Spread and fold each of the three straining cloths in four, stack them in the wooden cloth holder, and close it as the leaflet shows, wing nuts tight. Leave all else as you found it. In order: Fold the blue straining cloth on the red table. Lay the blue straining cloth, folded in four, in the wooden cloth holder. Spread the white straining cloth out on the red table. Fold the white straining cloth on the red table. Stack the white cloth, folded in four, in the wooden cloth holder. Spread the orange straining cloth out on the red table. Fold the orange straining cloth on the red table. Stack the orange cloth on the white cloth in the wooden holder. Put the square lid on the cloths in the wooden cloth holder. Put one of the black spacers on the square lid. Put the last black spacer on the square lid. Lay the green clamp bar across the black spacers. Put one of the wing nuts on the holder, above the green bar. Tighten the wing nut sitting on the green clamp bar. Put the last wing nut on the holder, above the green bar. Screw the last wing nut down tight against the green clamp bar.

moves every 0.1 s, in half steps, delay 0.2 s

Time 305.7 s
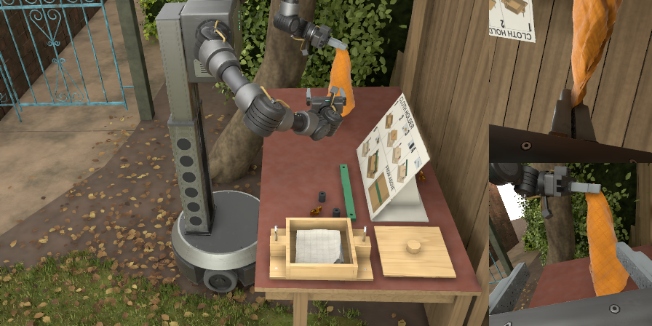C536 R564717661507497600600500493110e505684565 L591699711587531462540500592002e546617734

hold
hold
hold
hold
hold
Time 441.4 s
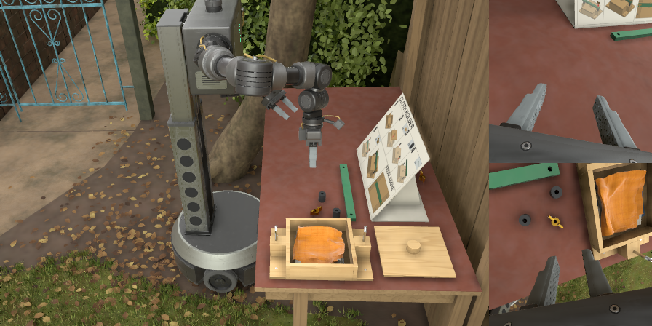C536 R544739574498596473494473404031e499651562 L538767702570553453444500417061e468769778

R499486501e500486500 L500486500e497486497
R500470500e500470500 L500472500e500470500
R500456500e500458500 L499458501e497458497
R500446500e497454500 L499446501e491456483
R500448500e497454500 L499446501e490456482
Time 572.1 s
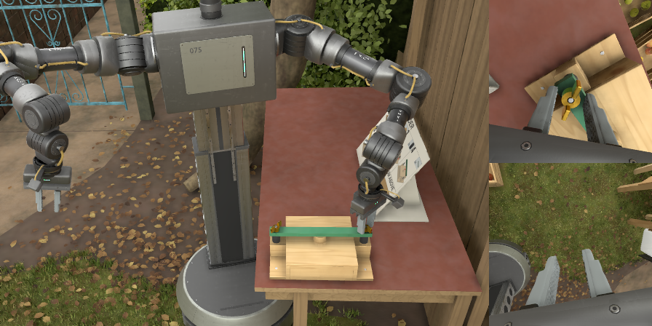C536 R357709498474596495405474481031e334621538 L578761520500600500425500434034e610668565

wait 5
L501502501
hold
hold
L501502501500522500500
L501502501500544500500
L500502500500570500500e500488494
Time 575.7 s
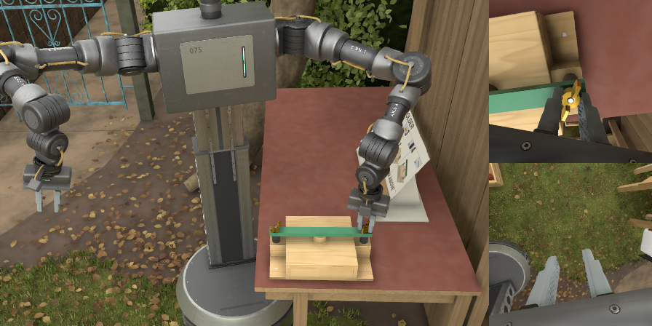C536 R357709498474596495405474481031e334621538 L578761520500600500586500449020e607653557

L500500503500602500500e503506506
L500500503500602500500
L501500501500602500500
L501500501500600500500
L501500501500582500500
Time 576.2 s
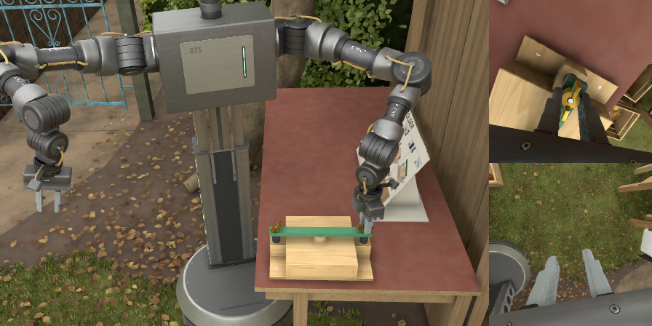C536 R358709497474596495405473481031e334621538 L578761520500600500511500401020e608653558

L501500501500558500500
L501500501500532500500
hold
hold
hold
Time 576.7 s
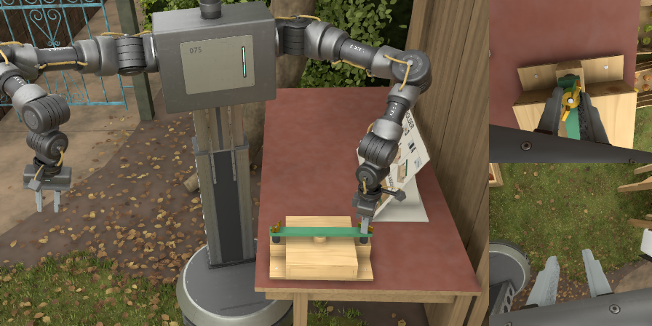C536 R357709498474596495405474481031e334621538 L578761520500600500458500409020e607651556

L501500501500500500535
hold
hold
hold
hold
hold
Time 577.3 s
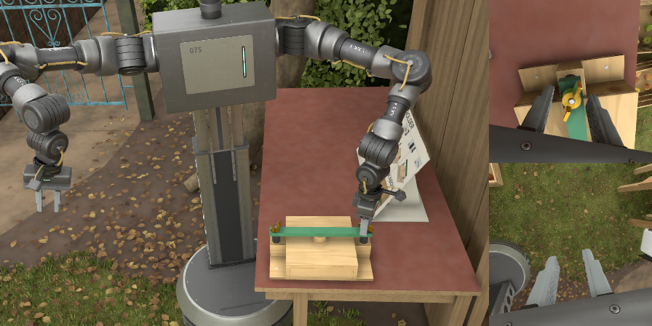C536 R358709498474596495405474481031e334621538 L578762520500600500458500409049e607651556

L499500499500488500500
L500500500500466500500
L500500500500436500500
L501500501500410500500e506508508
L500500500500394500500
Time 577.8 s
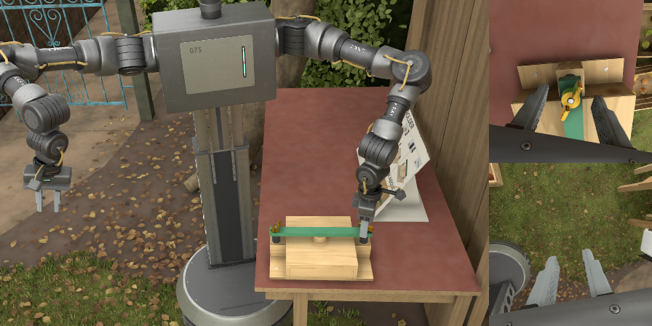C536 R357709498474596495405474481031e334621538 L578762520500600500468500405055e607652557

L500500500500388500500
L500500500500386500500
L500500500500388500500
L499500501500388500500
L500500500500386500500e503510506
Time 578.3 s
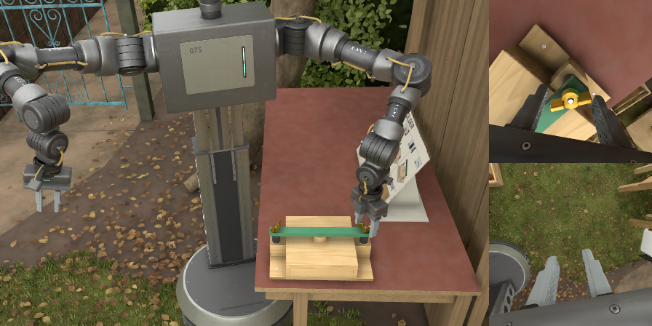C536 R357709498474596495405474481031e334621538 L578762520500600500555500416055e608655559

L500500500500386500500
L500500500500388500500
L500500500500388500500
L500500500500388500500
L500500500500386500500
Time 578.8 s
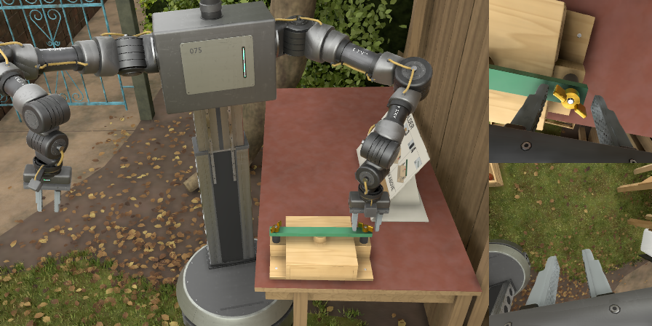C536 R357709498474596495405474481031e334621538 L578762520500600500600500502055e609659561

L501500501500386500500
L501500501500386500500e502512507
L500500500500386500500
L500500500500388500500
L500500500500388500500
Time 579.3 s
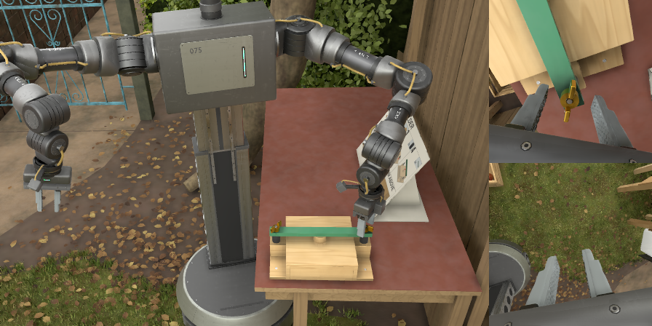C536 R358709498474596495405474481031e334621538 L578762520500600500551501586055e610664563

L499500501501386501500e499510501
L499500501501388501500
L500500500500388500500
L500500500500386500500
L500500500500388500500
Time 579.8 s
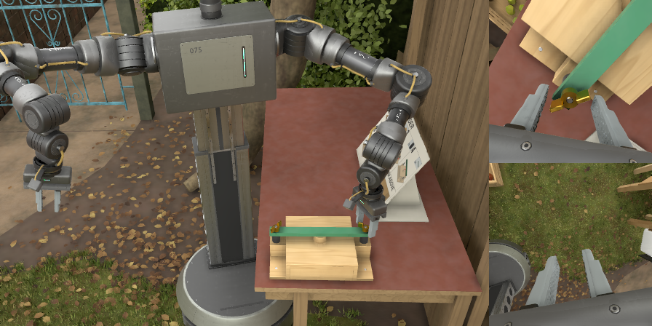C536 R358709498474596495405473481031e334621538 L578762520499600500454500589055e610667565

L500500500500388500500e500500500
L500500500500388500500e498490493
L500498500500388500500
L499500501501398501500
L499500501501414501500
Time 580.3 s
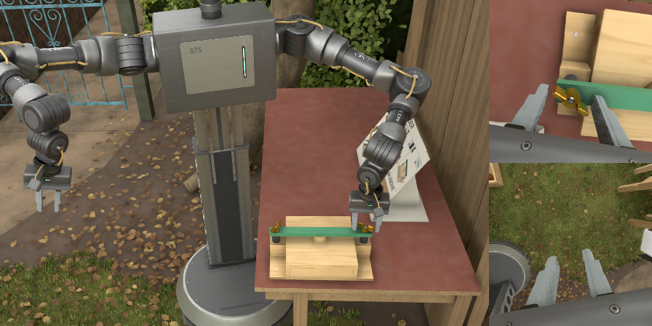C536 R358709498474596495405473481031e334621538 L578762520500600500400500508055e610669565

L500500500500434500500
L500500500500452500500
L500502500500472500500
L500502500500488500500
hold
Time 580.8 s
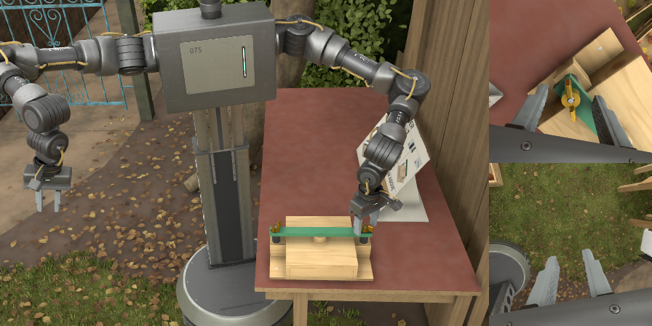C536 R358709498474596495405473481031e334621538 L578762520500600500419500441055e610671566

hold
L501500501500500500460
L501500501500500500460
L500500500500500500460
L500500500500500500461
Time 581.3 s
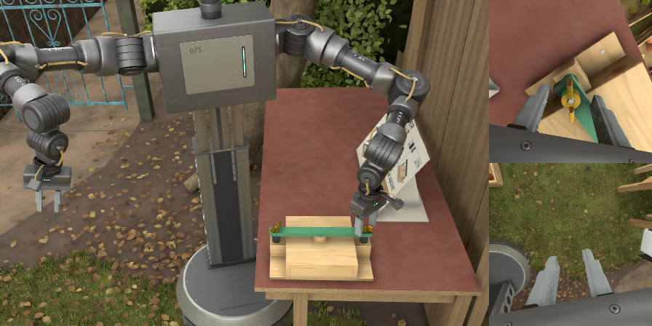C536 R358709498474596495405474481031e334621538 L578762520500600500422500437046e610672566

hold
hold
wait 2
L501498501500522500500
L501498501500546500500
L500498500500574500500e500488494
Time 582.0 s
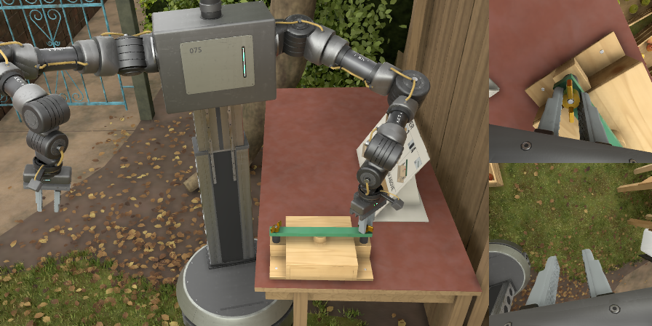C536 R357709498474596495405474481031e334621538 L578762520500600500422500437020e610672566

L500498500499596499500
L500498500499606499500
L500498500500608500500e501482493
L500498500500610500500
L499498501500610500500
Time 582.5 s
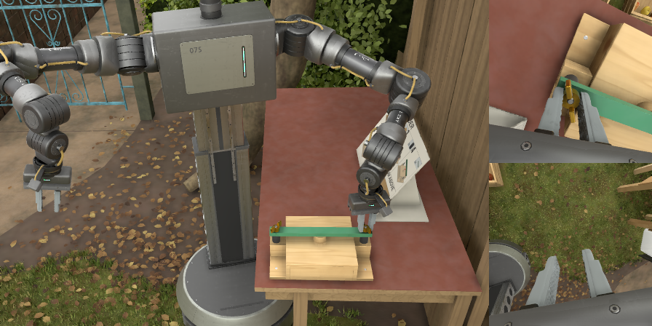C536 R358709498474596495405474481031e334621538 L578762520500600500400500499019e610669566

L499498501500608500500
L499498501500608500500
L499498501500610500500e498480490
L499498501500610500500
L499498501500608500500
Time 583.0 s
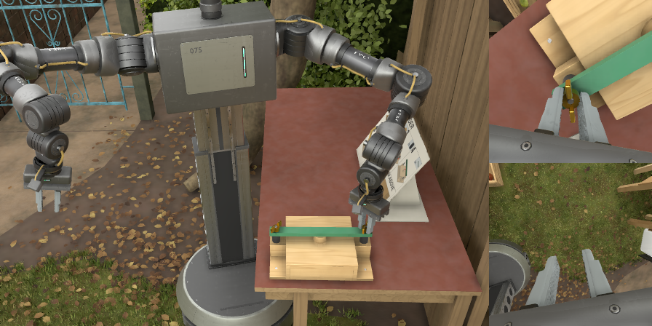C536 R358709497474596495405473481031e334621538 L578762520500600500443500582019e610666564

L499498501500608500500
L499498501500608500500
L499498501500608500500
L499498501500608500500e498482493
L499498501500608500500
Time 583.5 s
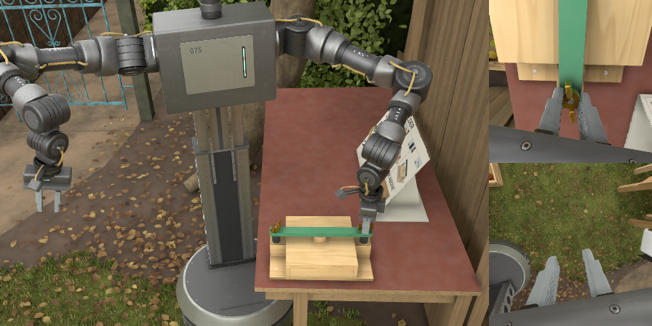C536 R358709497474596495405473481031e334621538 L578762520500600500536500593019e610662562

L500498503500608500500
L500498503500610500500e497480492
L500498503500610500500
L500498503500608500500
L500498503500606500500
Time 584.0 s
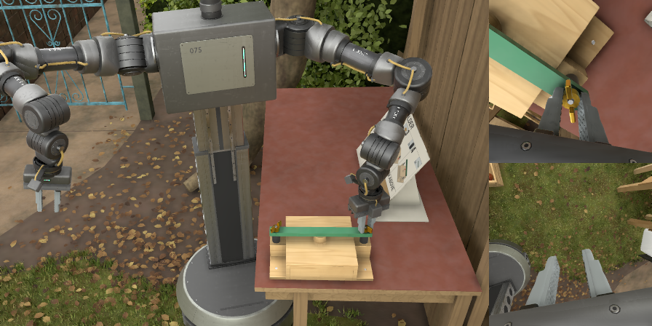C536 R358709497474596495405473481031e334621538 L578762520500600500597500523019e609658560

L500498503500608500500
L500498503500610500500e494478489
L500498503500610500500e498484496
L500498503500608500500
L500498503500608500500e501494501
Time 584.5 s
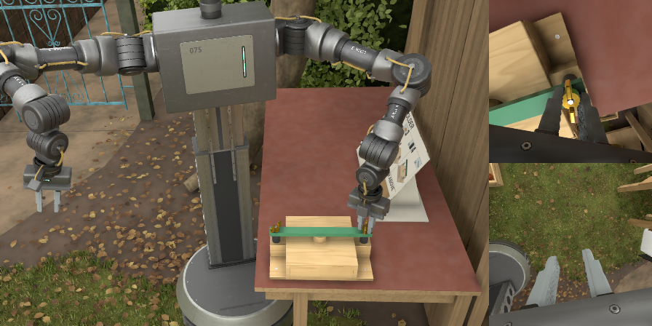C536 R358709498474596495405473481031e334621538 L578762520500600500574500432019e608654557

L500496503500608500500e504504507
L501496501500606500500
L501496501500588500500
L501496501500564500500
L501496501500534500500
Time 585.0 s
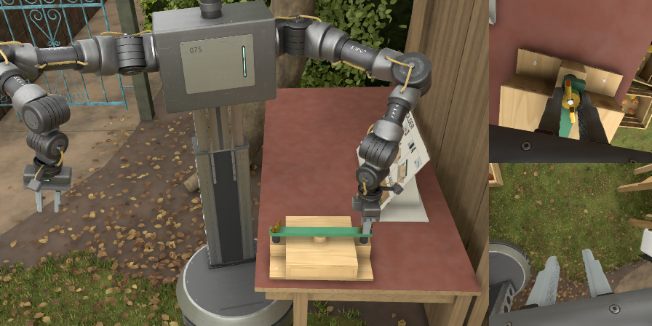C536 R358709497474596495405473481031e334621538 L578762520500600500487500401019e607653557

hold
hold
hold
L501496501500500500537
hold
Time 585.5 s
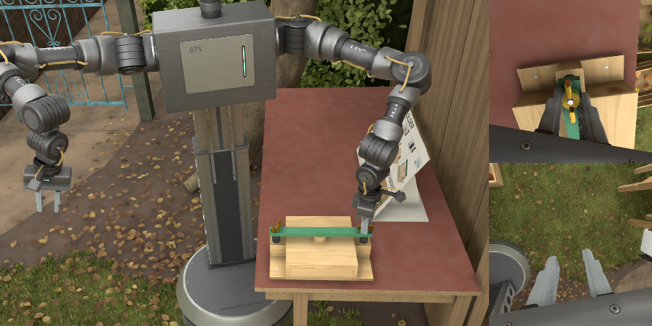C536 R358709497474596495405473481031e334621538 L578762520500600500458500409019e607652557

hold
hold
hold
hold
L500500500500488500500
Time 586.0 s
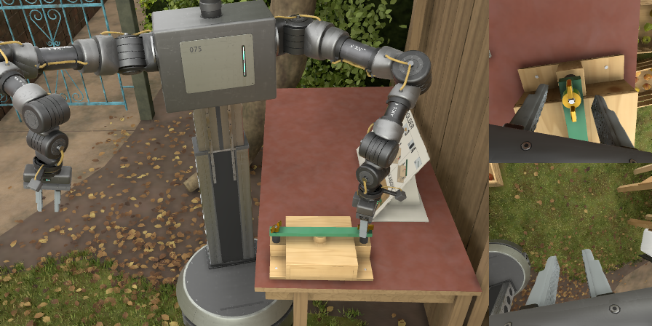C536 R358709498474596495405474481031e334621537 L578762520500600500458500409056e607652557

L500500500500466500500
L499500501500438500500
L499500501500412500500
L500500500500394500500
L500500500500388500500
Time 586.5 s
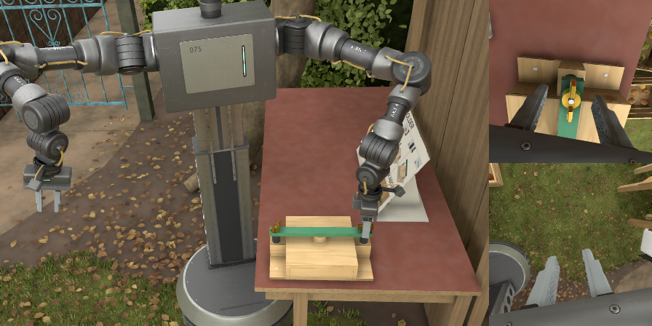C536 R357709498474596495405474481031e334621537 L578762520500600500488500401056e608653558

L500500500500390500500
L500500500500390500500e503512506
L500500500500388500500
L500500500500388500500
L500500500500388500500
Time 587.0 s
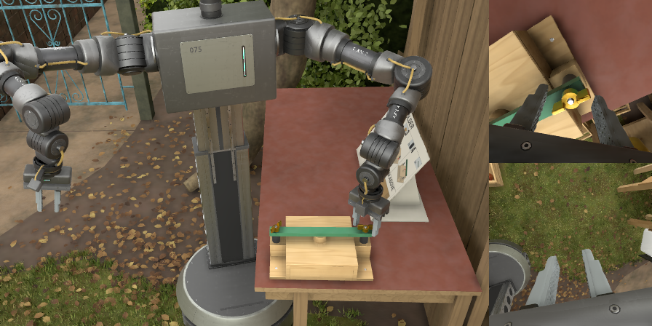C536 R358709498474596495405474481031e334621538 L578762520500600500576500436056e609658560

L500500500500388500500
L500500500500388500500
L500500500500388500500e502510504
L500500500500388500500
L500498500500388500500
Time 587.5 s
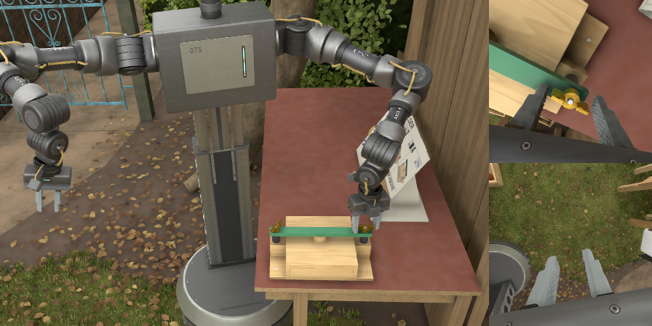C536 R358709498474596495405474481031e334621538 L578762520500600500595500530056e610662562

L501500501500388500500
L501502501500388500500
L500500500500398500500
L500500500500416500500e499506501
L500500500500436500500
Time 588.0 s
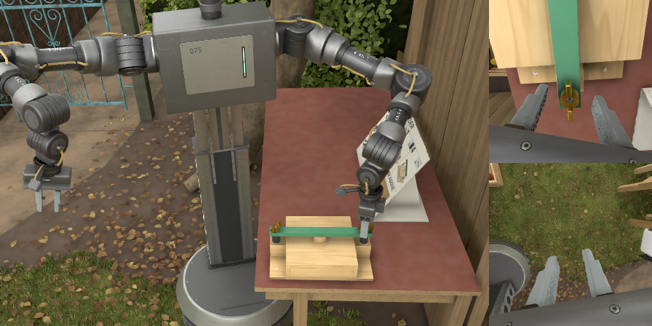C536 R358709498474596495405474481031e334621538 L578762520500600500527501596056e610666564

L497502500500452500500
L499502501500470500500
L500500500500486500500
hold
hold
